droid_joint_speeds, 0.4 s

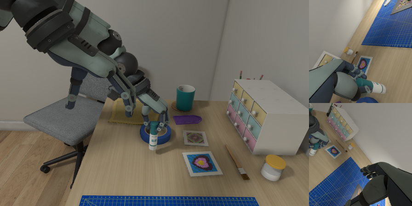R joints 152 10 57 100 59 -20 -2, 502 -44 1035, 0 0 -100, 100 0 0, 81, tips 13 -10 103, 18 89 104, 3 90 105, -11 90 102. L joints 133 -14 -19 91 -31 -3 -2, 608 155 849, 0 1 -100, -94 34 0, 17, tips 13 -23 105, 18 -51 105, 3 -54 105, -10 -47 102. Torso joints 602. Camera 577 -349 1208, 5 88 -48, 100 -3 5

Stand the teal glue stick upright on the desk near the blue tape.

[-0.01, 0.00, 0.00, 0.00, -0.01, 0.01, 0.00, 0.00, 0.000, 0.000, 0.000, 0.000, 0.000, 0.000, 0.000, 0.000, 0.000, 0.000, 0.000, 0.000, 0.25, 0.13, 0.37, 0.61, 0.34, 0.29, -0.29, 0.98, 0.000, 0.000, 0.000, 0.000, 0.000, 0.000, 0.000, 0.000, 0.000, 0.000, 0.000, 0.000, 0.003]
